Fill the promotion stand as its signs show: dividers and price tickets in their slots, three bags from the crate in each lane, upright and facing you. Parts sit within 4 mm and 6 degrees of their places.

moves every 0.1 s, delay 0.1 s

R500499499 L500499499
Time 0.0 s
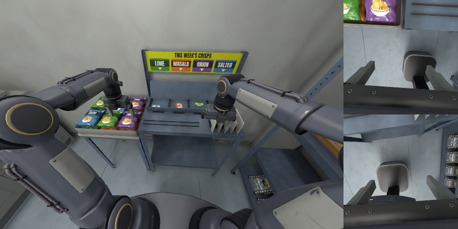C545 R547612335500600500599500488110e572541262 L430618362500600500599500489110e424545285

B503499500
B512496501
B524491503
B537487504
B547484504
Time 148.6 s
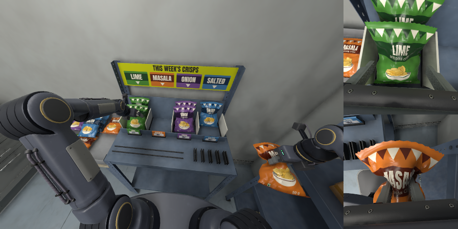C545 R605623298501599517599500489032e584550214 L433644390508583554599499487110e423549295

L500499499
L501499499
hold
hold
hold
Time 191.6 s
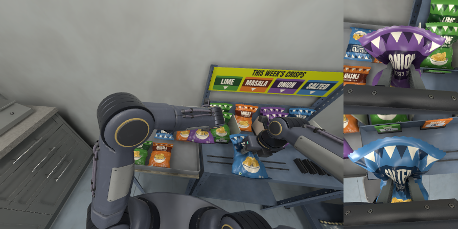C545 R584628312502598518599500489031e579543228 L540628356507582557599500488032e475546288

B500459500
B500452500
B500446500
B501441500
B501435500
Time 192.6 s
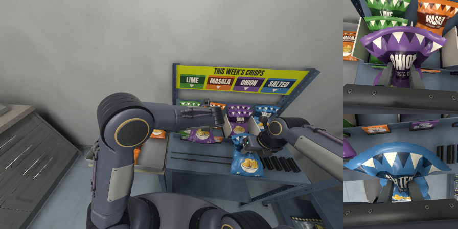C545 R584628312502598518599500489031e578543228 L540628356507582557599500488032e474546288

R500499499 B501428500
B501431500
B500433500
B500436500
B500441500
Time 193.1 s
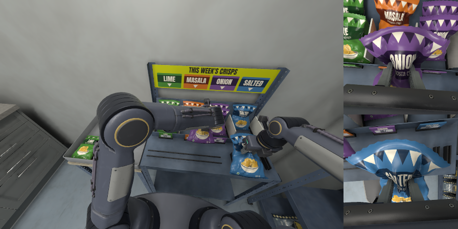C545 R584628312502598518599500489030e578543228 L539628356507582557599500488032e474546288

B500448500
B500455500
B500460500
B500469500
B500476500
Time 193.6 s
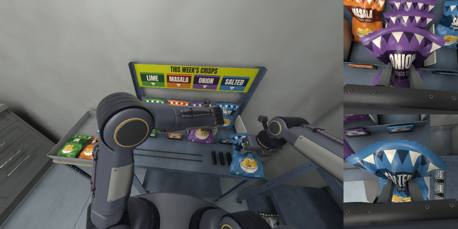C545 R583628312502598518599500489030e578543229 L539628356506582557599500488032e473546288

B500485500
hold
hold
hold
hold
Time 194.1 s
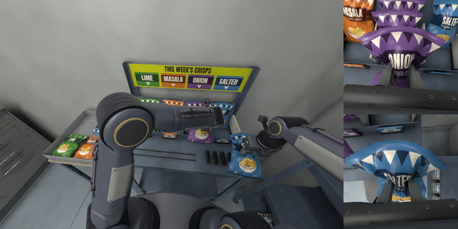C545 R584628312502598518599500489030e578543229 L539628356507582557599500489031e473546288

hold
hold
hold
hold
hold
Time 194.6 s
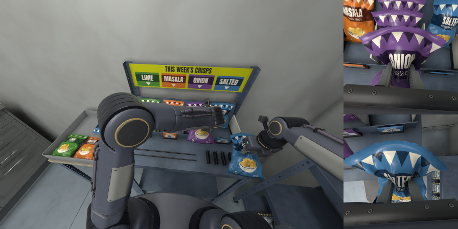C545 R584628312502598518599500489030e578543229 L539628356507582557599500488031e474546288

hold
L498487498506500499500
L498476498513500498500
L497474505521500498500
L496481516527499498500
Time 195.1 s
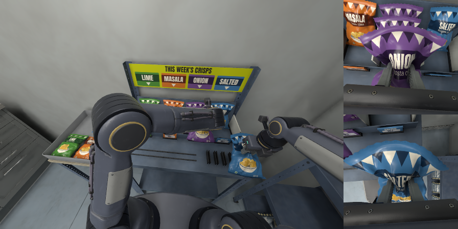C545 R584628312502598518599500489030e578543228 L539625356507579561599500488031e473544284

L498496530530499497500
L501510538529500497500e549519489
L502522538525501497500
L503530531520501497500
L501536518512500498500
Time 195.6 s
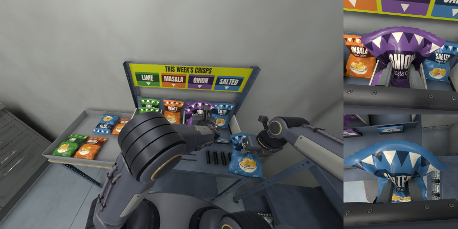C545 R584628312502598518599500489030e578543229 L539624371510538592599500489031e491550276

L499541509506500499500
L499538505
L499534505
L500525506
L500518506e510515507
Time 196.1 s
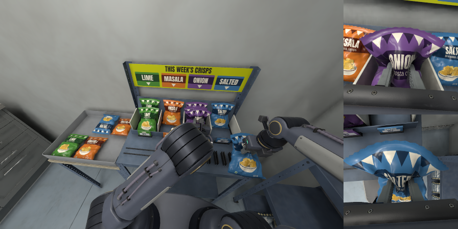C545 R584628312502598518599500489030e578543228 L540643377511527596599500489031e506564283

L499513504
L499508500
L498503493503500500500
L497501488506500499540
L498499487506500499540
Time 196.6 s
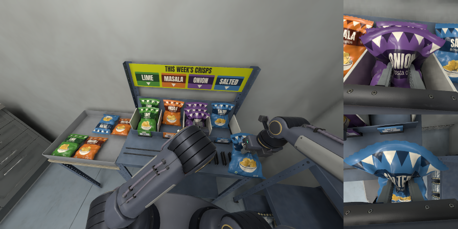C545 R584628312502598518599500489030e578543228 L540649379511527596599500489032e509569285

L498498489505500500540
L498498491503500500540
L498499493501500500540
L499499496500500500540
L499499498500500500540
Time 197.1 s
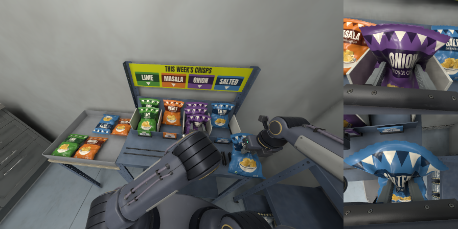C545 R584628312502598518599500489030e578543229 L540649373512519597599500488067e512570282

L499499499501500500538
hold
hold
hold
hold
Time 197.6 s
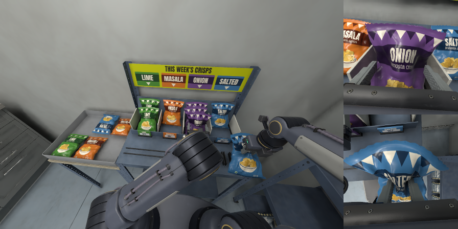C545 R584628312502598518599500489030e578543228 L540649373512519598599500488108e512570282

hold
hold
hold
L497499499
L496499499
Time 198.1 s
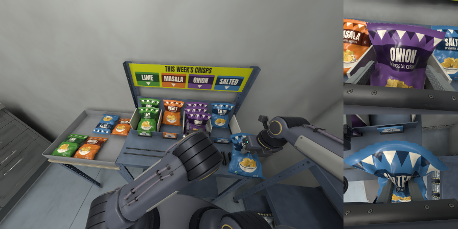C545 R584628312502598518599500489030e578543228 L540649373511519598599500488109e512570282

hold
hold
hold
R500504509501500500500 L499498494
R501510521503500499500 L498498486
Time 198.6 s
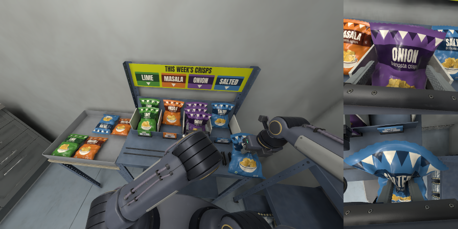C545 R584628312502598518599500489030e578543228 L539649373511519598599500488109e512570282

R503516533504500499500 L497496475498500500500
R503518539505500499500 L495494467496499500500e494483478
R503516536505500499500 L495489460492500500500e485473475
R502512527504500499500 L495487459486500501500e472465478
R500506514 L495482467480499502500
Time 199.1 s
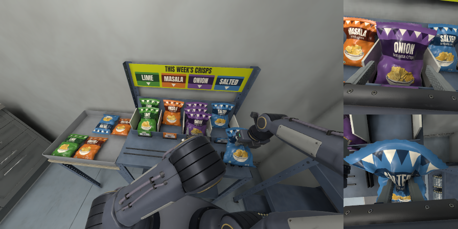C545 R586636328503597523599500489030e577541246 L537647359511525596599500488109e508563273

L496478475475499503500
R499498500501500500500 L497475483472500503500
L497473486471500503500
L492476489471500502500
L485482490472500502500
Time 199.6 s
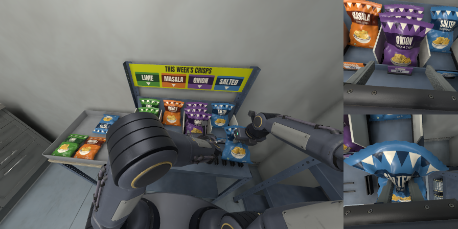C545 R586638332503597526599500489030e577541251 L536636347508563577599500489109e482544274

L469495493475500502500
R499499499 L453508496479500502500
L440519500482499502500
L435524502483499501500
L434526502484499501500
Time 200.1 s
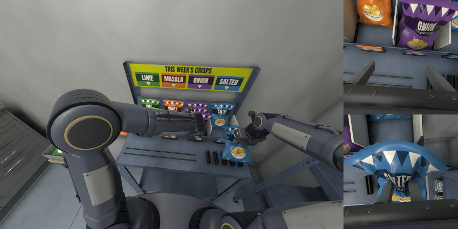C545 R586638332503597526599500489030e577541250 L518635344505589544599500490109e457541285

L432526502484499502500
L431526502483499502500
L432525502483499502500
L434524502484499501500
L435524502485499501500
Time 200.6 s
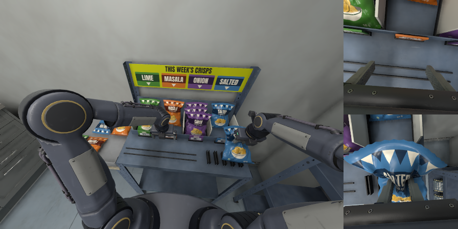C545 R587638332503597526599500489030e577541250 L483649346502599516600499492109e440543291

L434524502484499502500
L437523502485499502500
L447519501487499502500
L458515500490500501500
L478507500495500501500
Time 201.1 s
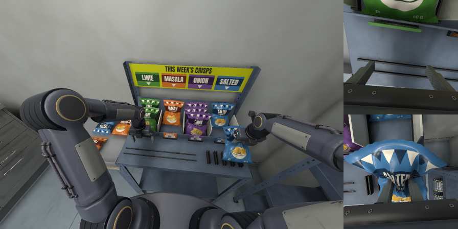C545 R587638332503597526599500489030e577541250 L451661348500599489600499494109e430550300

L491502500
hold
hold
L501499499500500500500
hold
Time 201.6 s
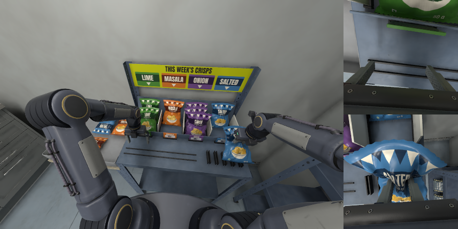C545 R587638332503597526599500489030e577541250 L445663348499599484600500494109e429552302

R499499499 L500500499
R498499499
hold
L500499499
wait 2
B500503500
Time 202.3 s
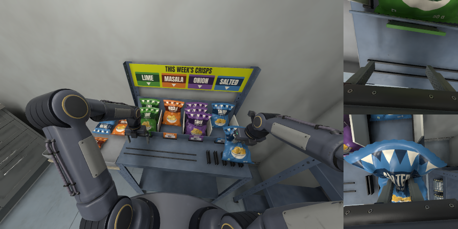C545 R586638332503597526599500489030e577541250 L445663348499599484600500494109e429552302

B500511500
B500525500
B500539500
B499550500
B499557501
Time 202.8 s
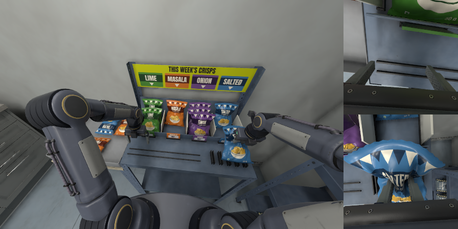C545 R585638332503597526599500489030e576541250 L445663348499599484600500494109e427552302

B499562501
B499564500
B499562500
B500557500
B500547501
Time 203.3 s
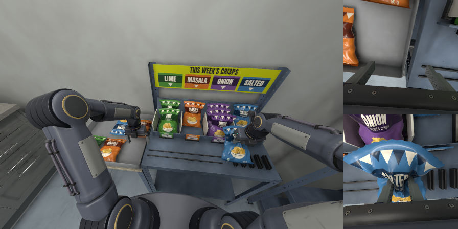C545 R586638332503597526599500489030e577541250 L446663348499599484600500494109e429552302

B500538500
B499525500
hold
hold
hold
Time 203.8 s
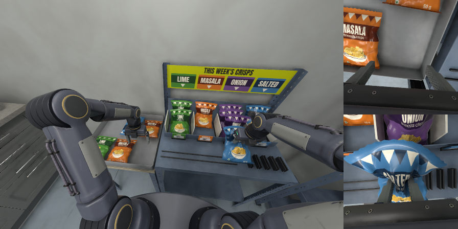C545 R587638332503597526599499489030e578541250 L446663348500599484600499494109e430552302

hold
hold
hold
hold
hold
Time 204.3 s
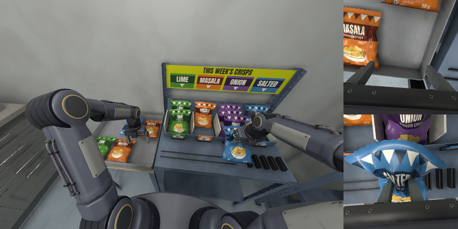C545 R586638332503597526599500489030e577541250 L446663348499599484600500494109e429552302

L502501512
L503503526
L505506542
L507508552
L508509559
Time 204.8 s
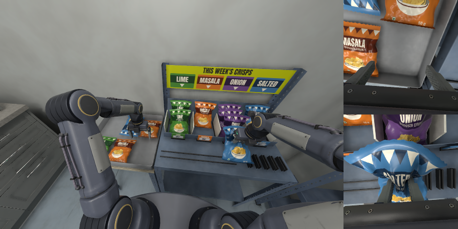C545 R586638332503597526599500489030e577541250 L447665361499599484600500494109e431557309

L508509560
L508508559
L508509558
L507512552
L506515545
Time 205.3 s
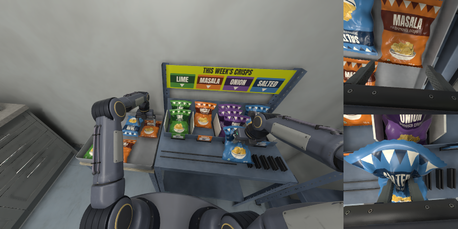C545 R586638332503597526599500489030e577541250 L452670392499599484600500494109e439577329

L504516529
L502515515
L500509505
hold
hold
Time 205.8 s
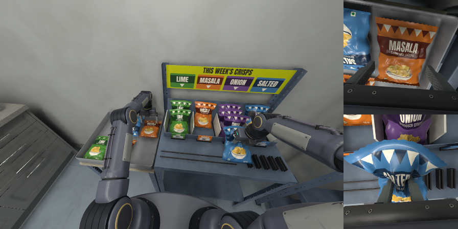C545 R586638332503597526599500489030e577541250 L454677403499599484600500494109e445596337

L499499499
L499500499
L500507500
L501516500
L501525500
L500530500
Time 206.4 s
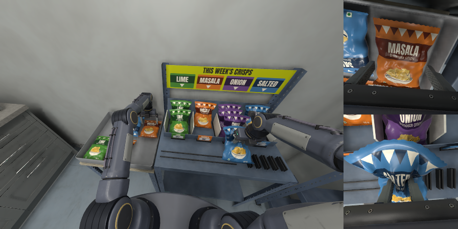C545 R586638332503597526599500489030e577541250 L454682403499599484600500494109e445599338

L500531499
L500528499
L500521499
L499515499501500500490
L499509498500501500490
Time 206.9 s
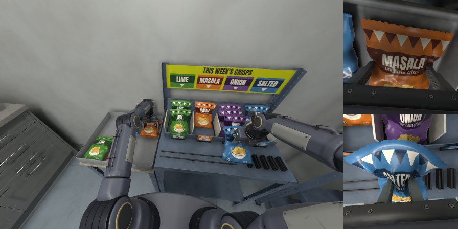C545 R586638332503597526599500489030e577541250 L454695403499599484600500494109e446608340

L499506498500501500490
L500504498500500500500
L500503498500500500490
L500503498500500500490
L500503498500500500490
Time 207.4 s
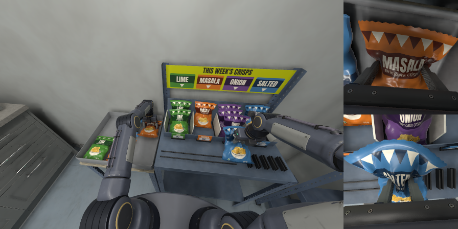C545 R586638332503597526599500489030e577541250 L454696404499599485600500493091e445609340

L500503498500500501490
L500503498500500501490
hold
L499503498500500500490
L499503498500500500490
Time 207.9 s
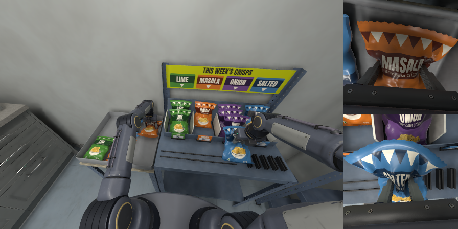C545 R586638332503597526599500489030e577541250 L454696404499599485600500494076e446609340

L499503498500500500490
L499503498500500500490
L499503498500500500490
L499503498500500500490
L499503498499500500490
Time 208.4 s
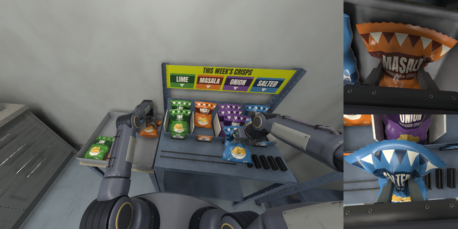C545 R586638332503597526599500489030e577541250 L454696404499599485600500494066e446608340

L499503498500500500490
L500504498500500500490
L500504498500500500490
L500504498500500500490
L499504498500500500490
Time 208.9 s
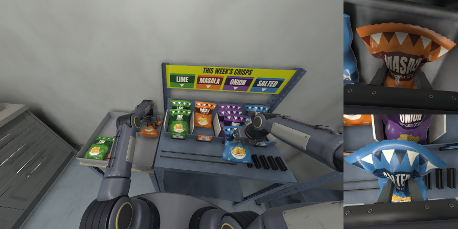C545 R586638332503597526599500489030e577541250 L454696404499599485600500494048e446609340

L500504498500500500490
L500504498500500500490
L500504498500500500490
L499504498499500500490
hold
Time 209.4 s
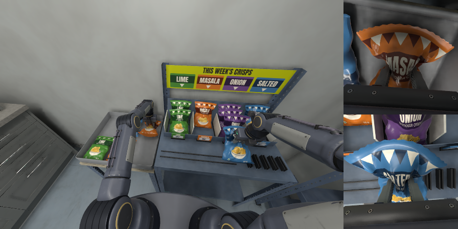C545 R586638332503597526599500489030e577541250 L454696404499599485600500494036e446608340

hold
R501497500
R510489502503500500500 L500500497500501500493
R522479505505500499500 L500495498500501500504
R538472508508500499500 L500483498500500500504
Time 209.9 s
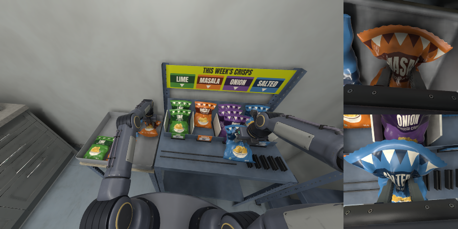C545 R589635333503596528599500489030e577541249 L454695403499599484600500493034e446609340

R551471512511500499500 L499470498
R561478514512500499500 L499456499
R566489515512501499500 L500448499
R567499515512501498500 L501446499
R565504514512500498500 L501447497500500500500
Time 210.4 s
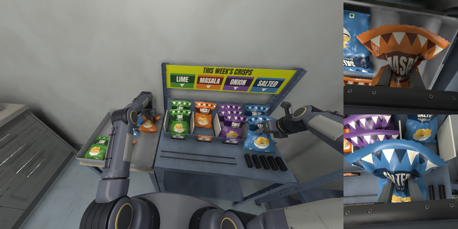C545 R618625340505589545599501488030e578541249 L454676403499599484600500494032e445598338

R554507512510500498500 L502448489502500500500
R540507508508500499500 L504452480504500500500
R521505504505500499500 L506459468506500500500
L508467460507501499500
L510469452508501499500
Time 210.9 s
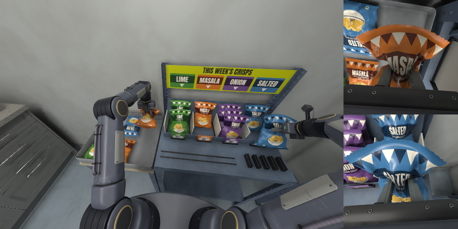C545 R640628344506582557599500488030e585546261 L456652394499600491600500493032e442575327

L512469446509501499500
L515468442510501499500
L516469443510501499500
L523474451509501499500
L534481463509501499500
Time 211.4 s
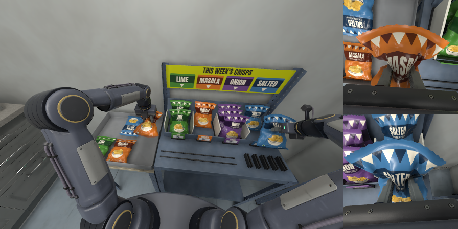C545 R639628344507582557599500488030e585546261 L463636367501599510600500492032e435548298

L549488475510500499500
L561494486510500499500e515496496
L566497492510501499500
L569498494511501499500
L569498494511501498500
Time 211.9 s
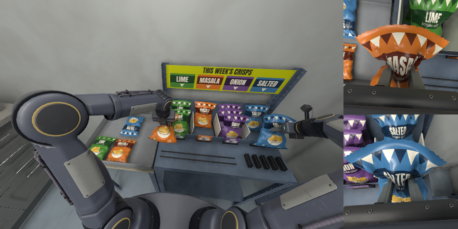C545 R639628345507582557599500488030e585546261 L488632357502597526600500491032e440542288

L569499494511501498500
L567499495511501499500
L569498495511501499500
L566496496511501498500
R499498499 L565493498511501498500
